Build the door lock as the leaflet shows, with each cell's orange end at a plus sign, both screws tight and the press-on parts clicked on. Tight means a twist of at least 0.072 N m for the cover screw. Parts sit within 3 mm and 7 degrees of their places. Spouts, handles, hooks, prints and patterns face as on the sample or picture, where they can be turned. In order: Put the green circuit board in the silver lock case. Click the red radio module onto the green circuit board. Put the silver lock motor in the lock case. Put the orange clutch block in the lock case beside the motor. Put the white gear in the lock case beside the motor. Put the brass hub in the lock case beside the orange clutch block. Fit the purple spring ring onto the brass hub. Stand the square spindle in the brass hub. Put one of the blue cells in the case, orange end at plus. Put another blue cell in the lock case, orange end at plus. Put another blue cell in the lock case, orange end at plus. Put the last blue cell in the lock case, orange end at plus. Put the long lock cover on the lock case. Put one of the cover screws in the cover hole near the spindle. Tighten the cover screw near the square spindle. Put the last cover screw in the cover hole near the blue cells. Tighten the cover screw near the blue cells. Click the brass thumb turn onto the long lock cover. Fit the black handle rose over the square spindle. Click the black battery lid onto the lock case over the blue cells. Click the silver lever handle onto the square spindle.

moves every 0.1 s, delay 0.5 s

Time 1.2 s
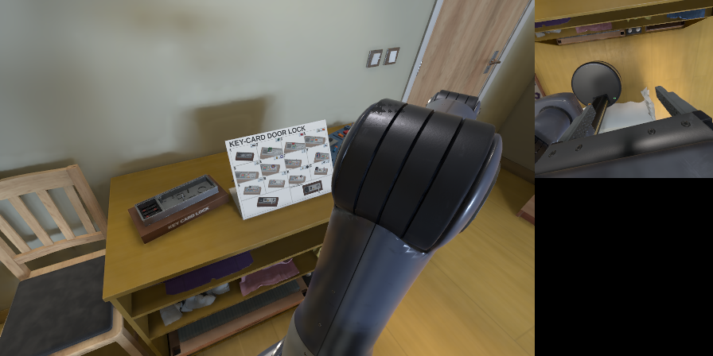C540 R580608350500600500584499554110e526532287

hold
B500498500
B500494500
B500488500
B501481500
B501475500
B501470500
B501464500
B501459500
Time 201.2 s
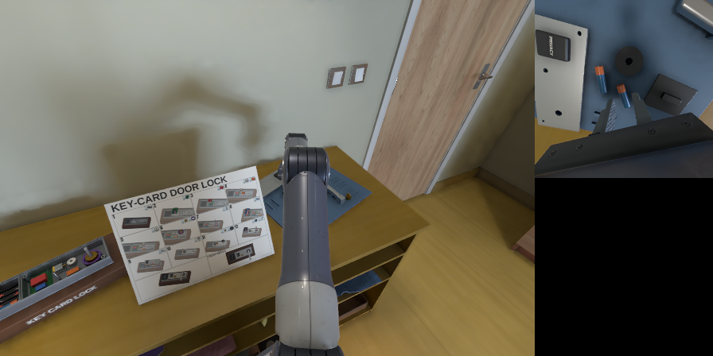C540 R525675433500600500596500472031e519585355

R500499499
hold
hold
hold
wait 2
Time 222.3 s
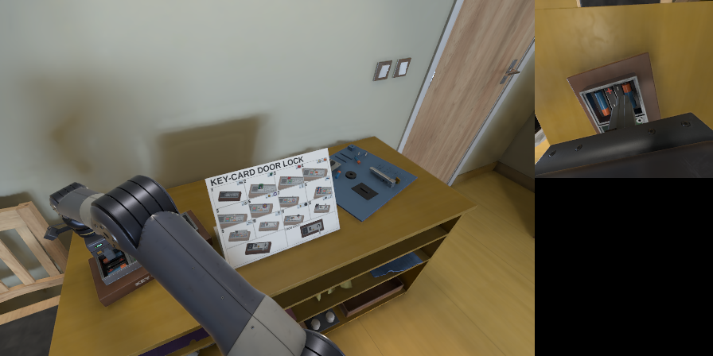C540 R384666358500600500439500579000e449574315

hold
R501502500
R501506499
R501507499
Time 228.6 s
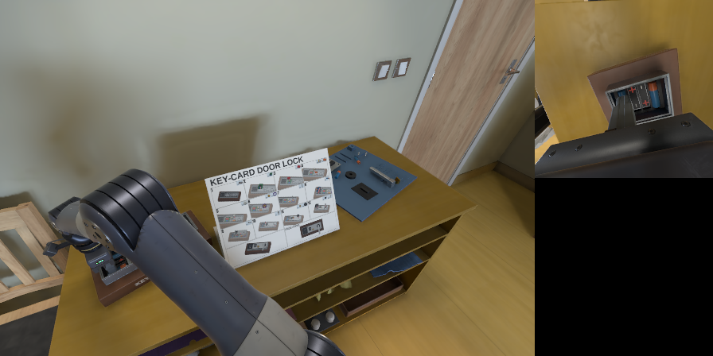C540 R388668348500600501439500579000e451567309

R500498499
R501496500
R503495501
R505497502
R506498503
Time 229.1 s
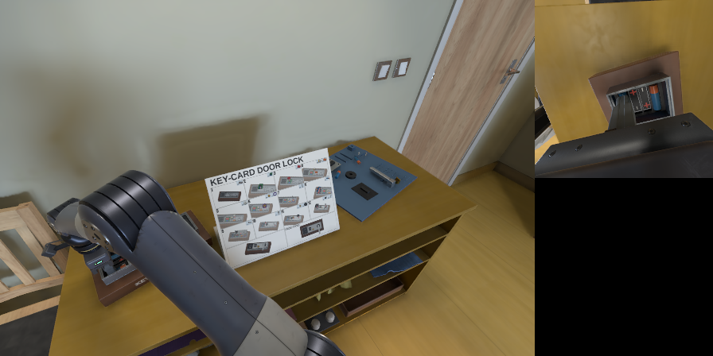C540 R388669347500600500439500579000e450567309

R506499504
R506499504
hold
hold
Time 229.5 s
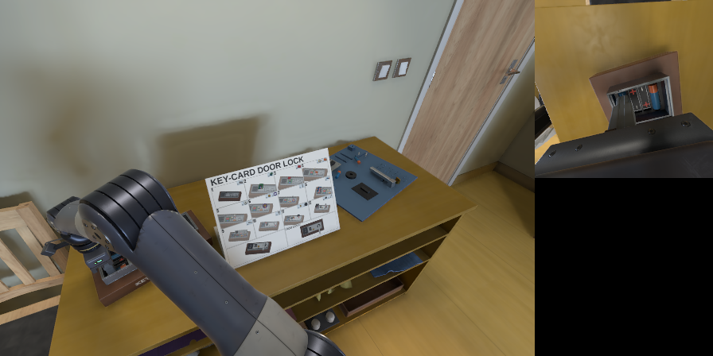C540 R388668347500600500439500579000e451567309

hold
R502502500
R502505500
R501506500
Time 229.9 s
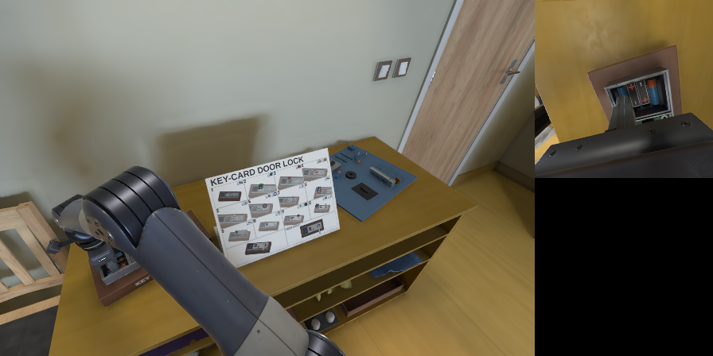C540 R390668349500600500439500579000e452566310

R501505500
R501508500
R501511500
R501513500
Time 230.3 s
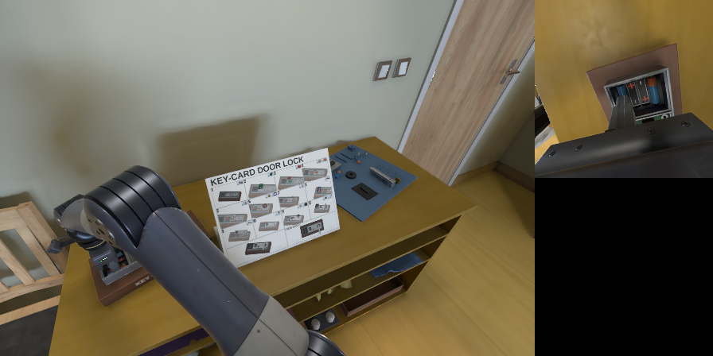C540 R391668349500600500439500579000e452566310

R501516500
hold
hold
R501511500
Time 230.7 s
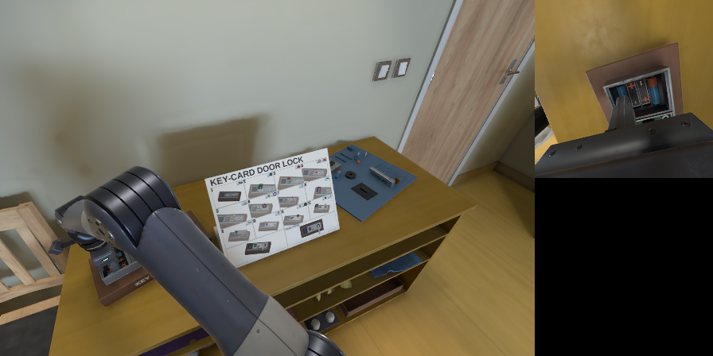C540 R390669349500600500439500579000e452567311

R501505500
R501494500499501500500
R503481500500503500500
R514468499500507500500
R526464497500512500500
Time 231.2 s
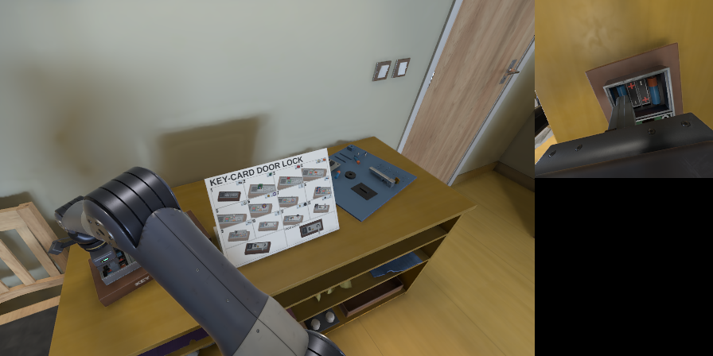C540 R390669350500600501439499579000e451567311

R535466496500516500500
R540471496500518500500
R544475497500520500500
R544476496500520500500
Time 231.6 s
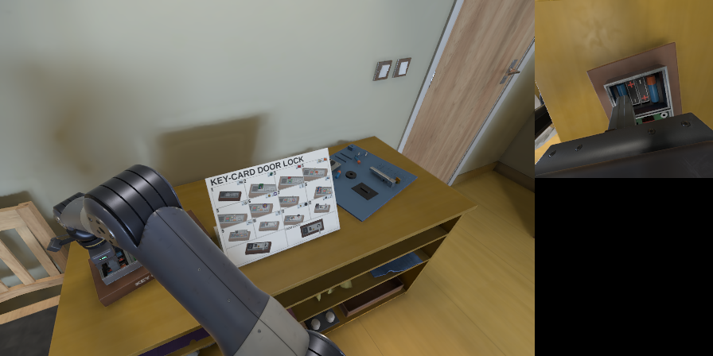C540 R391665349500600500441500580000e453565310

R544477496500519500500
R543478496500517500500
R539481497500514499500
R531485497500510499500
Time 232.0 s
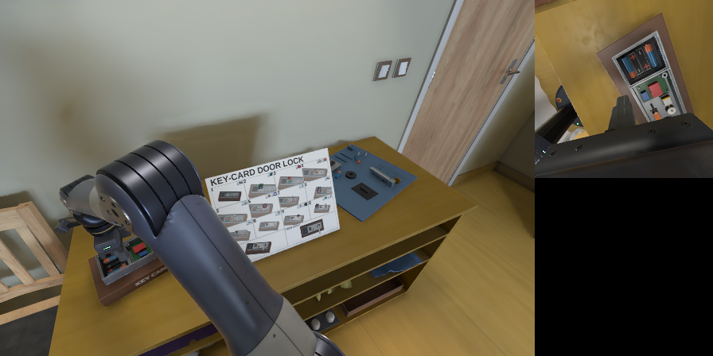C540 R407650348500600500464500593000e469548304

R518491498500505500500
hold
hold
hold
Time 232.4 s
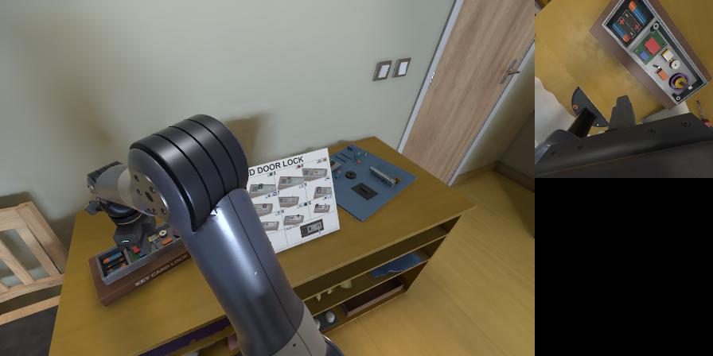C540 R423641346499600500488500599000e481541299

hold
hold
R500500500
hold
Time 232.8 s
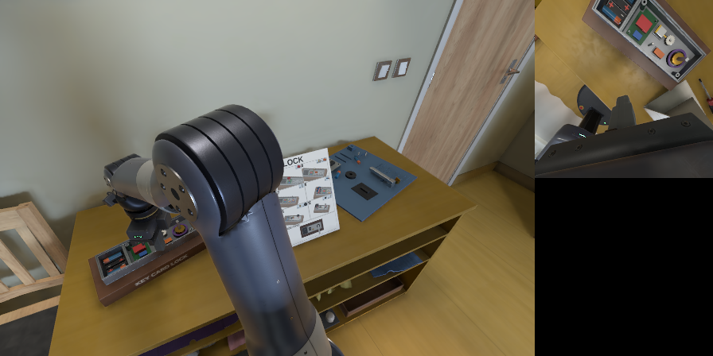C540 R432637345499600500498500600000e487537295

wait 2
B500498500
B499493500
R501500501 B498486500
B496479500
B495472500
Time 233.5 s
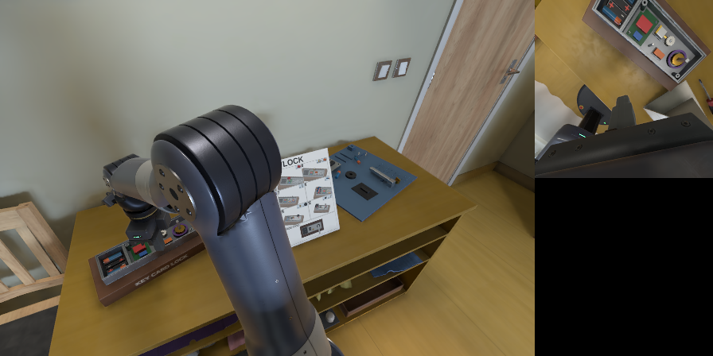C540 R432637345500600500497500600000e487537296

B494465500
B494459500
B493453500
B491449500
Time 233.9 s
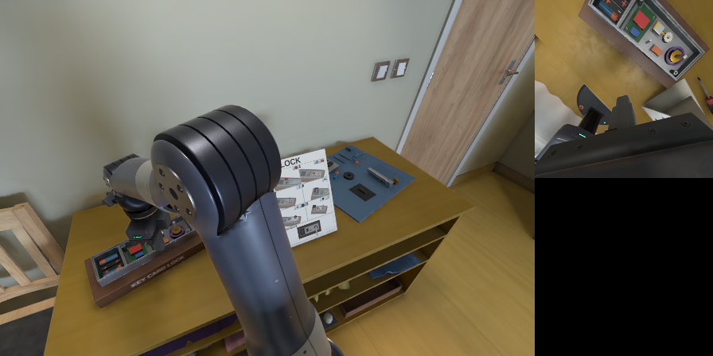C540 R432637345500600500497500600000e486538295

B490444500
B490440499
B490437499
B489433500
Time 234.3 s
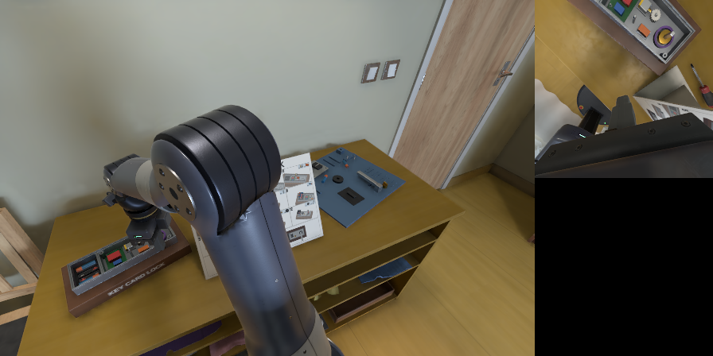C540 R432637345500600500497500600000e487538296

R502499500 B489432500
B488430500
B488430500
B489429500
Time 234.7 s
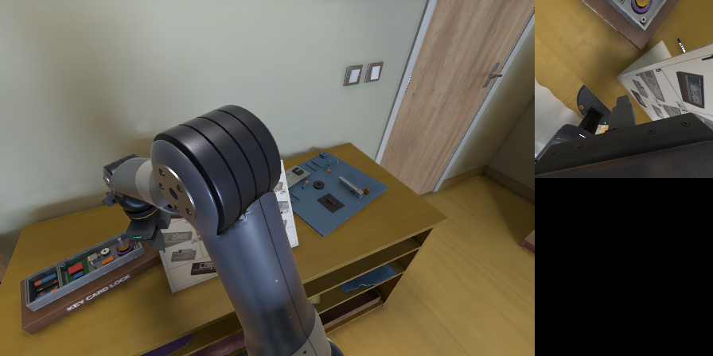C540 R432637345500600500497500600000e484538294

B489432500
B489434500
B489435500
B490438499
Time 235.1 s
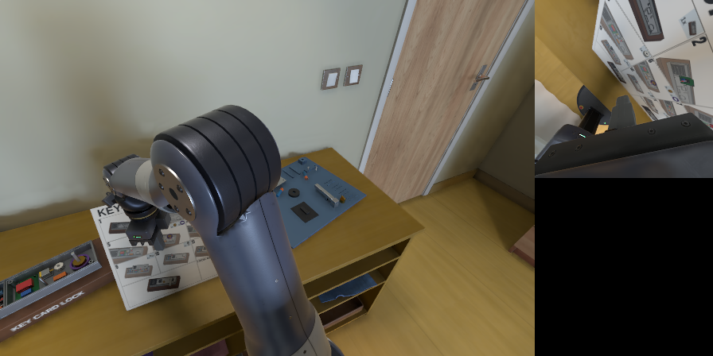C540 R432637345500600500497500600000e487538296

B491442499
B492448500
B492453500
B493458500
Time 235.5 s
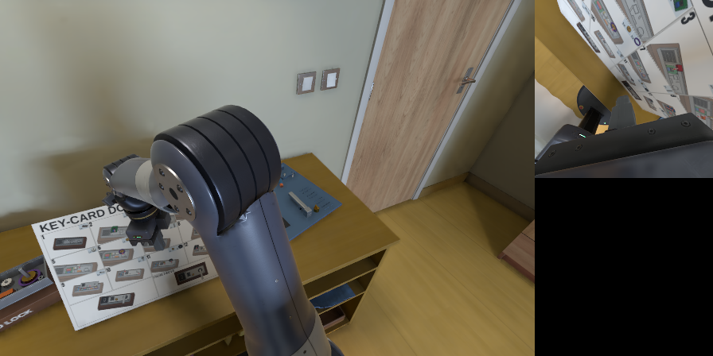C540 R431637345500600500497500600000e487538296

B494463500
B495471500
B496478500
B497484500
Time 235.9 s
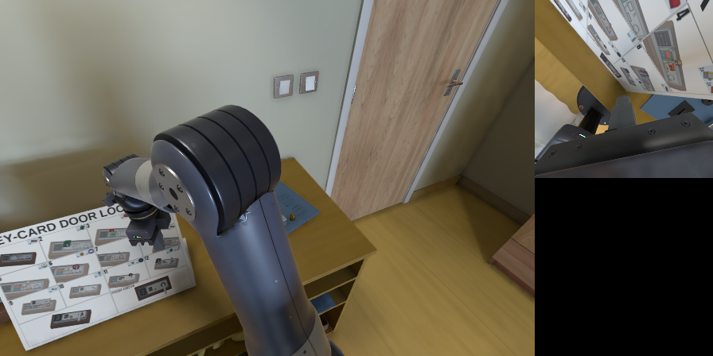C540 R431637345500600500497500600000e487538296

B499491500
hold
hold
hold
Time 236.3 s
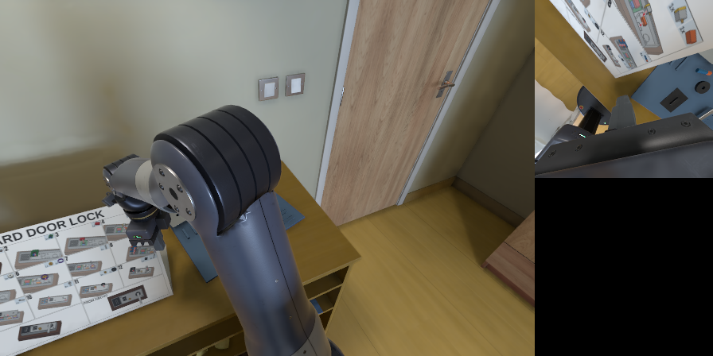C540 R431637345499600500497500600000e487538296

hold
hold
R504502508500502500530
R508505517500505500500
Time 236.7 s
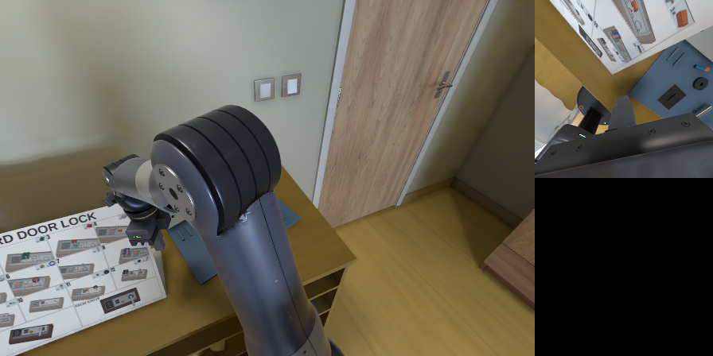C540 R432637345500600500497500600000e487538296

R513509529500509500500
R517511539500514500500
R520513544500517500500
R521514547500519500500
R521514548500522500500
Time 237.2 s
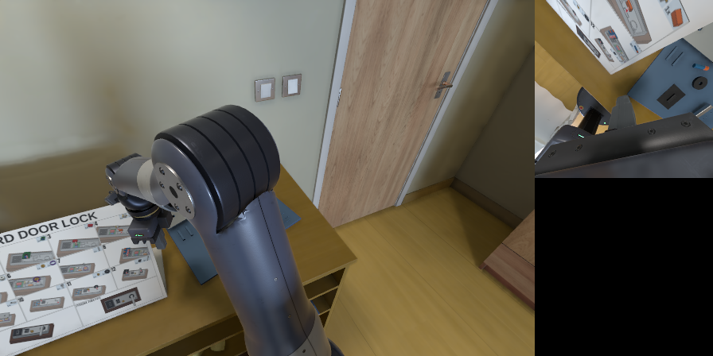C540 R433639349500600500501500600007e487538298

R521514548501523500500
R521514548501524500500
R521514548501525500500
R521514547500524500500
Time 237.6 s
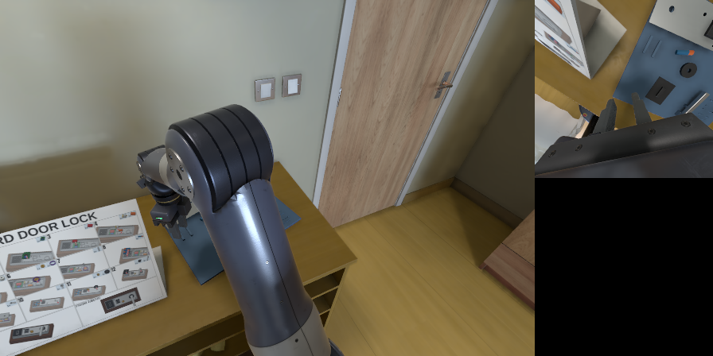C540 R441644367500600500525500597030e486543309

R521514547500525500500
R521515548501525500500
R521515548501524500500
R520514547500523500500
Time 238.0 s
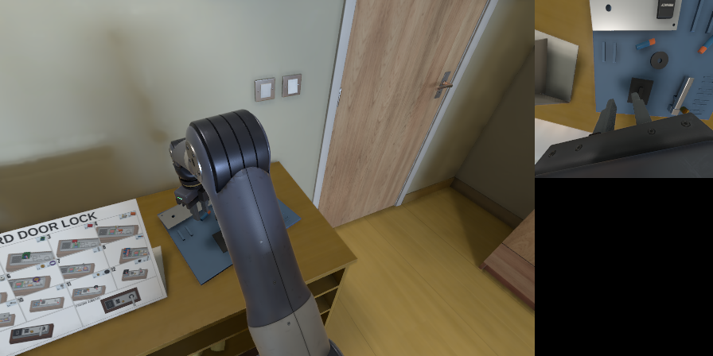C540 R451651389500600500559500581030e486551323

R521514548500522500500
R521516547501520500500
R520518546501519499500
R516521538501516499500
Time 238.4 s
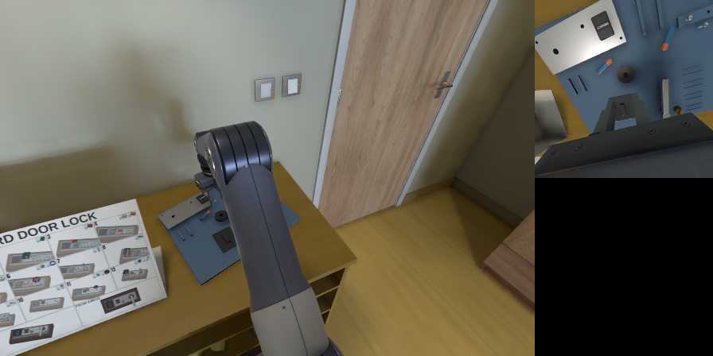C540 R460658410499600500584501554030e488564338

R512523529501511500500
R507521516501506501500
R502517505
R500507500501501500500
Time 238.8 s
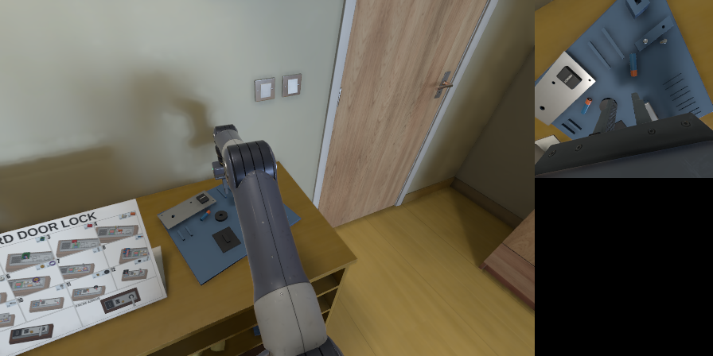C540 R470665430500600499597500524030e491584352

R500502500
hold
R500499499
hold
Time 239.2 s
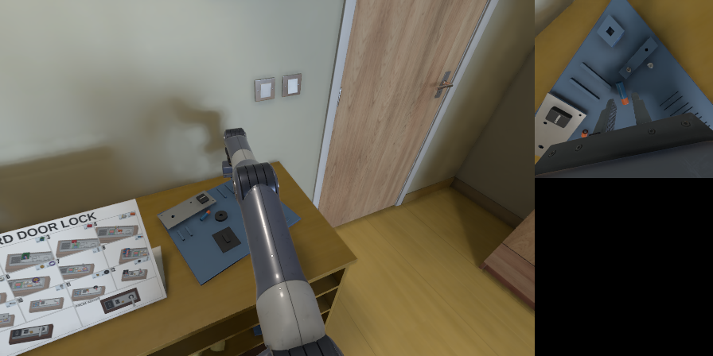C540 R473674438499600500599501514030e492598357

hold
hold
hold
hold
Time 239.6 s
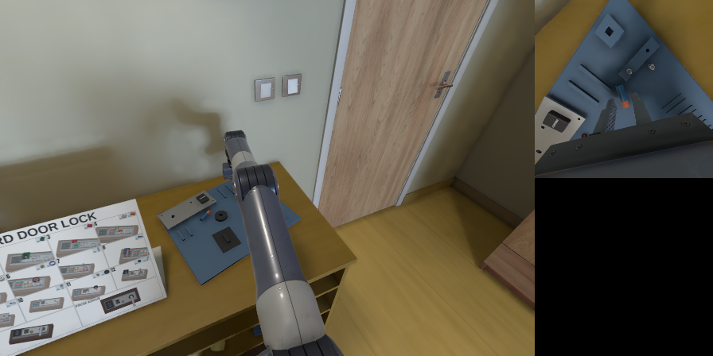C540 R473675438500600500599500513030e492599358

R500499498
hold
hold
hold
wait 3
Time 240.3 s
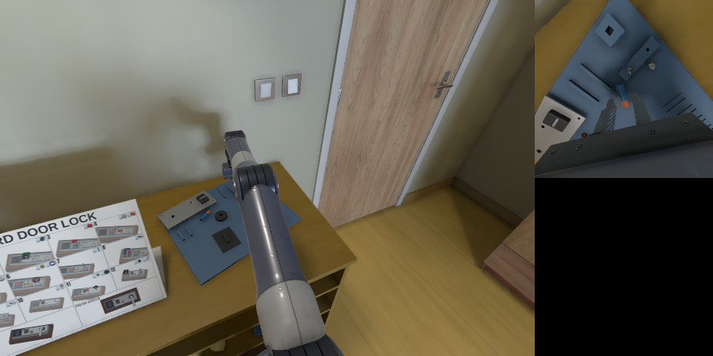C540 R473675438500600500599500513030e492598357

R500502499
R499505500
R499507500
R500507499
R500506499
R500506499
R500506500
R500506499
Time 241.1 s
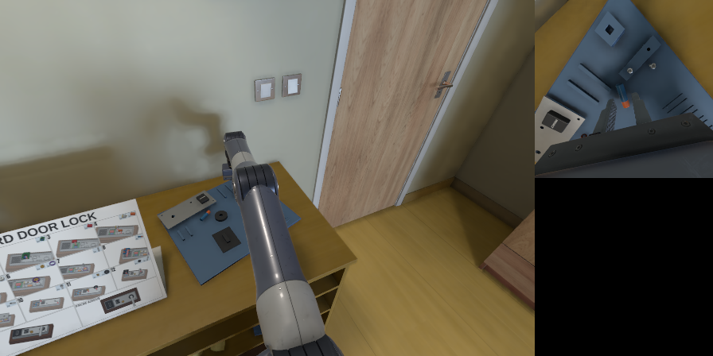C540 R473677438500600500599500513030e492600358

hold
R501500499
hold
hold
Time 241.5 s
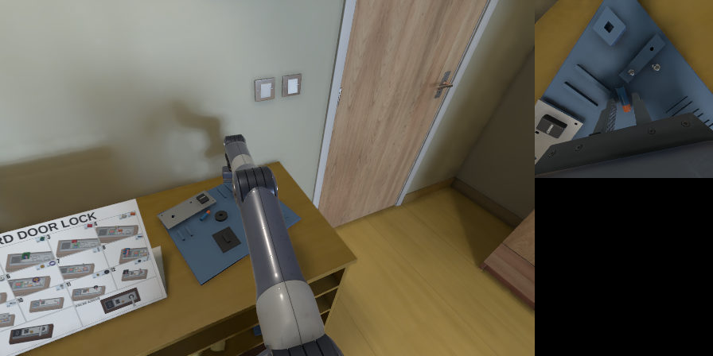C540 R472680438500600500599500513030e492601358

R500500499500500500491
hold
R500499499
R500498499500500500491
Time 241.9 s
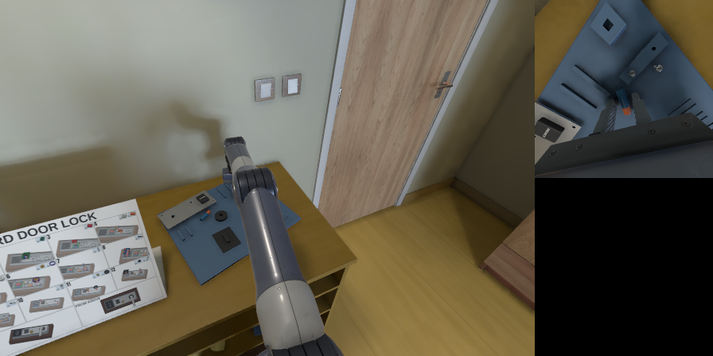C540 R473681438500600500599500513030e492602358

hold
R501499500500500500494
hold
R501500499500500500494
R500499499
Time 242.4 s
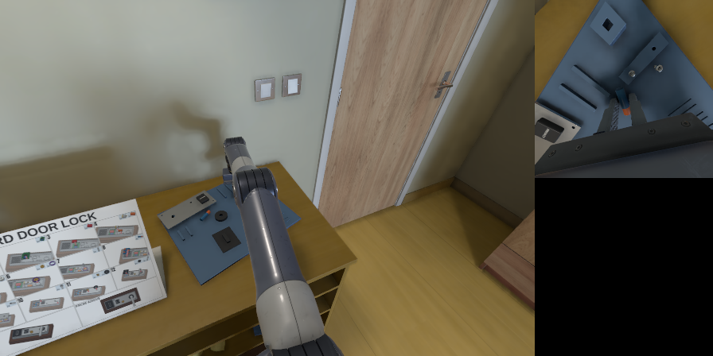C540 R472681438500600500599500513021e492602358

hold
hold
R500493499
R500486499
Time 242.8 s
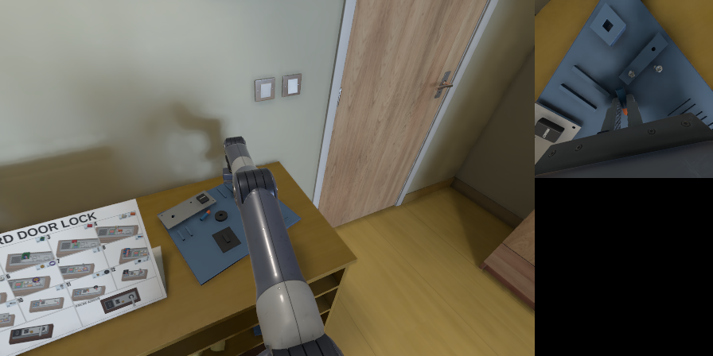C540 R473681438500600500599500513013e492602358

R500476497500498500500
R498468493500496500500
R491463481501492501500
R484464468501487501500
R480468460502484501500
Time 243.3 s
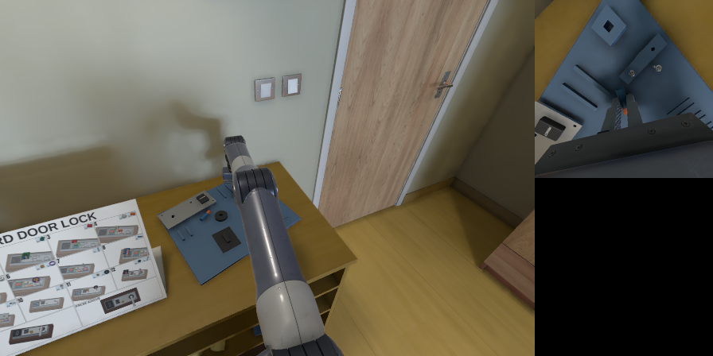C540 R472678438500600500599500513013e492601358

R478474457502483501500
R478478456502482501500
R477478455502480501500
R478478455502479500500
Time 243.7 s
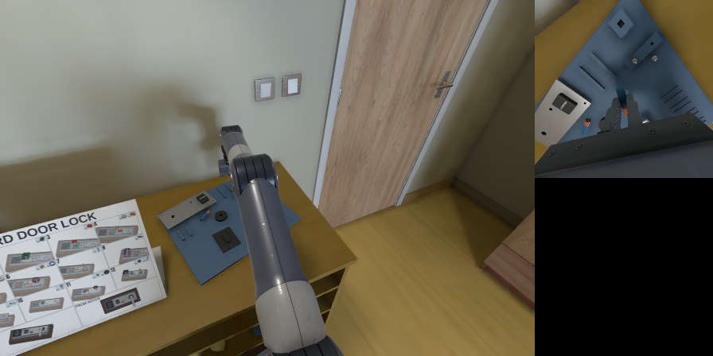C540 R468664431499600501597501525013e491583351

R478479456502479500500
R478479456502479501500
R478479456502478501500
R478478456503478500500
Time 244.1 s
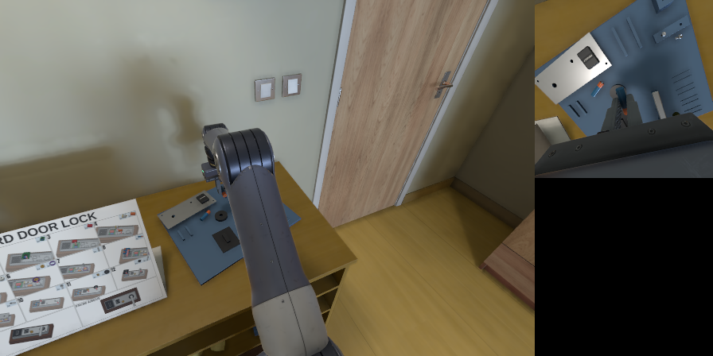C540 R458654412497600505586500551013e488562336

R478478455503479500500
R478479456502481500500
R478479455502481500500
R478479456503482500500
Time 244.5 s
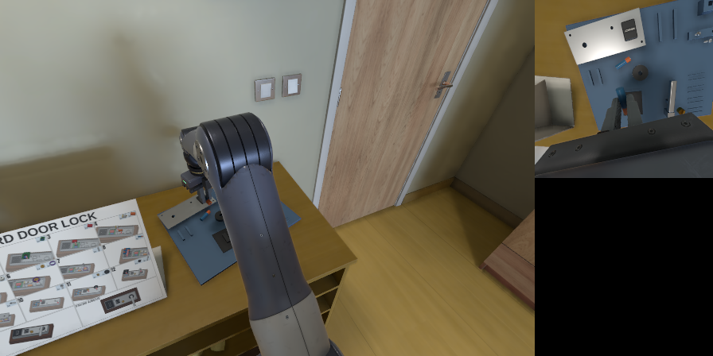C540 R447645393494600507565498576013e487550322

R478479458503484500500
R480482462502488499500
R484485468501491499500
R492491483500495500500
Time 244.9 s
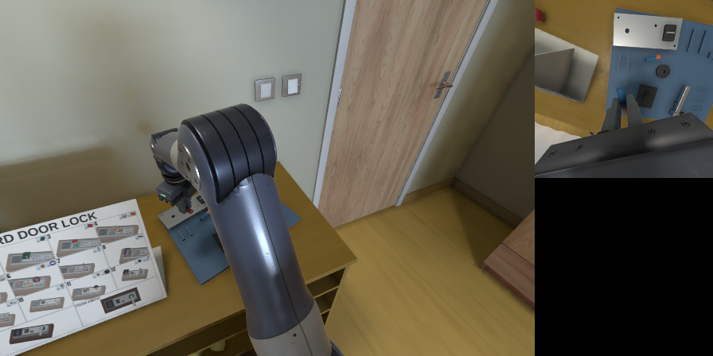C540 R437636374493599510538494592013e487541307

hold
R501500500
hold
hold
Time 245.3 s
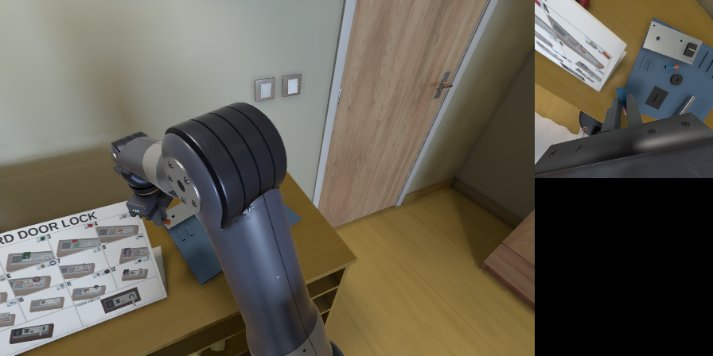C540 R428628358492599512520490598013e489537296

hold
hold
hold
hold
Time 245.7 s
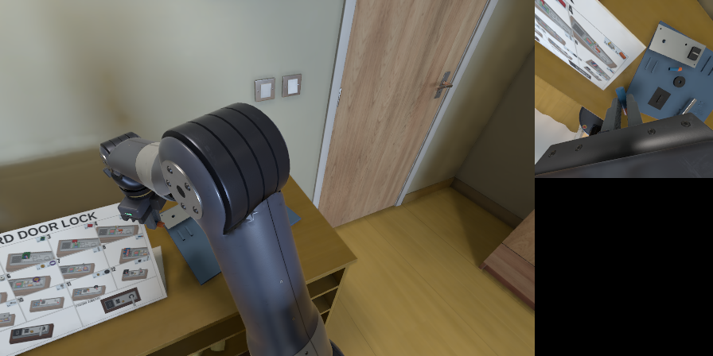C540 R427627356491599512518490598013e489537295

B500502500
B501507500
B503515500
B504524500
B505532500
B506539500
B507545500
B508551500
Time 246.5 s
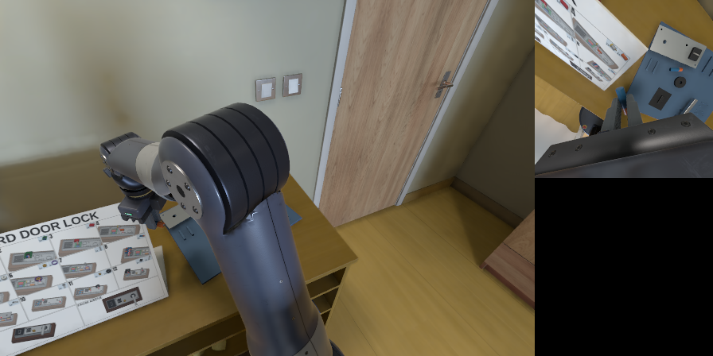C540 R427627356491599512518490598013e488537295

B509555500
B510560500
B511564499
B511566499
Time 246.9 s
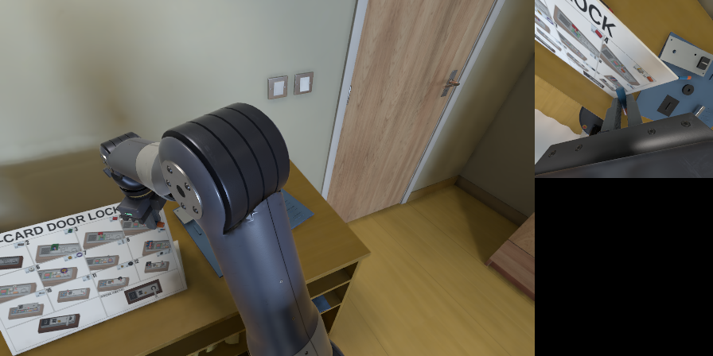C540 R427627356491599512518490598013e489537295

B511567500
B511569500
B511569500
B511568500
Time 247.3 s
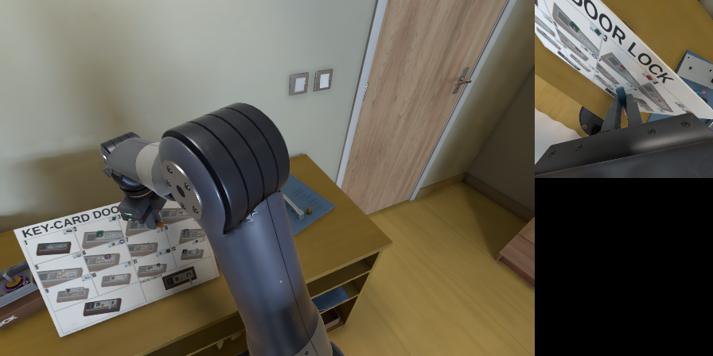C540 R427627356491599512518490598013e492537297

B510565500
B510562500
B510559500
B509554500
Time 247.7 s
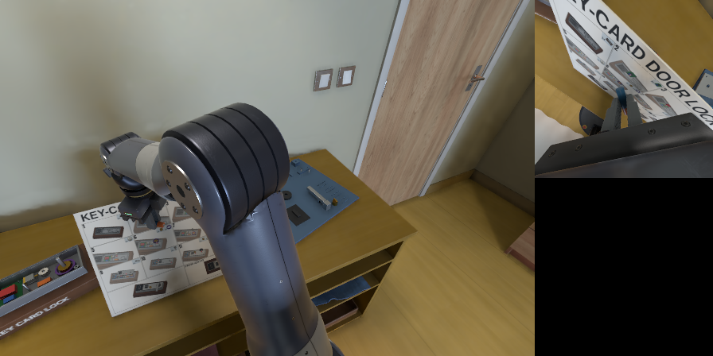C540 R427627356491599512518490598013e489537296

B507548500
B506542500
R502499500 B506534500
B505528500
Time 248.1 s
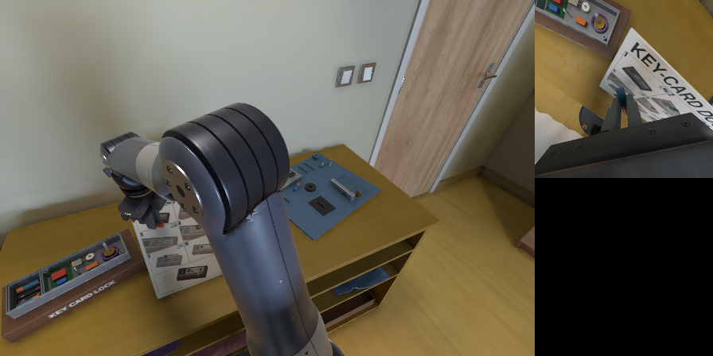C540 R427627356491599512518490598013e489537296

B503520500
B502512500
hold
hold
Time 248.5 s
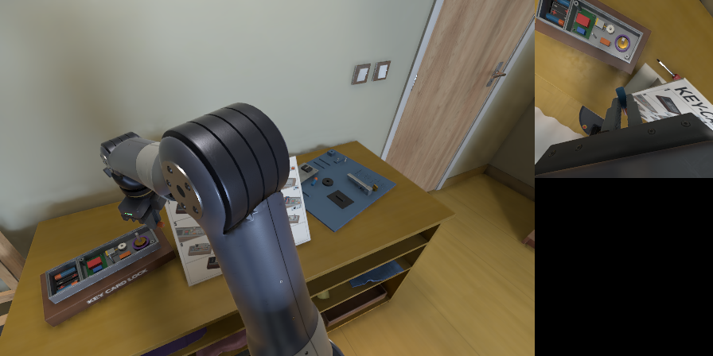C540 R427627357491599512518490598013e489537296

hold
hold
R499500499
R493503499500498500500
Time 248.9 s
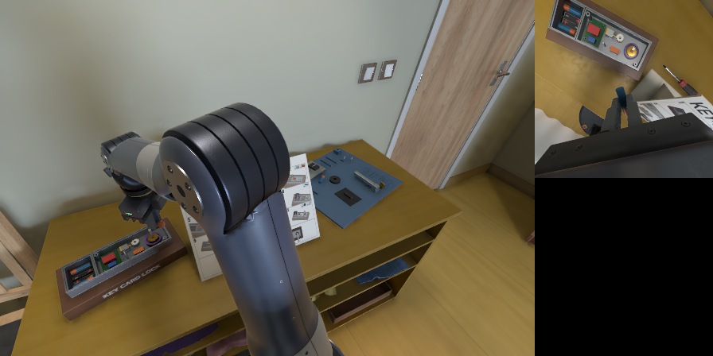C540 R427627357491599512518490598013e490537296

R484507498501495500500
R472513496502492500500
R463517494503488500500
R456520493503484500500
